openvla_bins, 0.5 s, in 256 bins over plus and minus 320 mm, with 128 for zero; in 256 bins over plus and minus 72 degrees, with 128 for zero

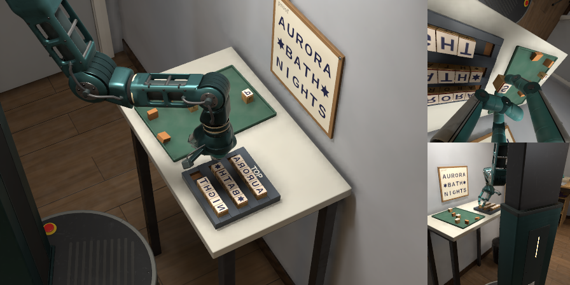R -10 15 1712, -12 25 96, -28 -94 20, 32, tips 0 30 107, 19 11 157, -19 11 157. Base. Camera 1357, -2 -67 -74

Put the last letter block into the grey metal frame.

121 147 117 127 117 116 30 128 128 128 128 128 128 128 128 128 128 128 128
